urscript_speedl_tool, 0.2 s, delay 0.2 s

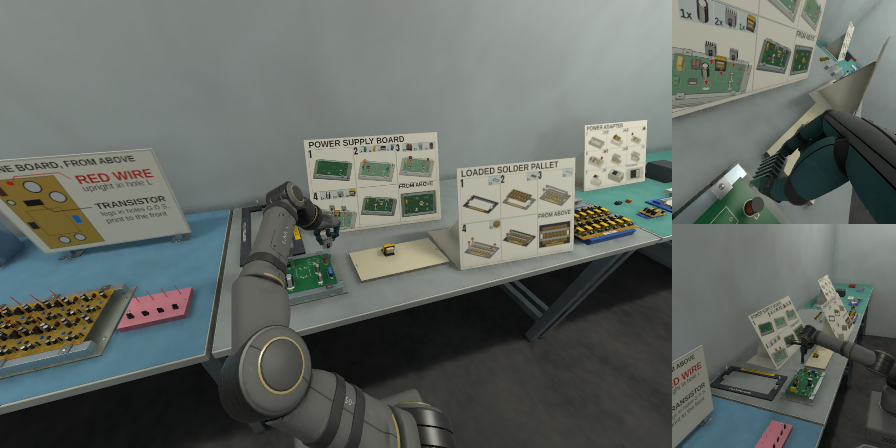R -24 431 507, -3 99 14, 90 -3 44, 14, tips 13 21 105, 13 57 106, 5 38 54. Base. Camera 528, 0 59 80, 100 0 0

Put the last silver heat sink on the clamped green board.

speedl(in_tool([-0.001, -0.012, 0.039, -0.01, -0.04, 0.04]), a=5)
rq_move(255)
set_thumb([0.000, 0.000, 0.000])
set_index([0.000, 0.000, 0.000])
set_middle([0.000, 0.000, 0.000])
set_base([0.000, 0.000, 0.00])
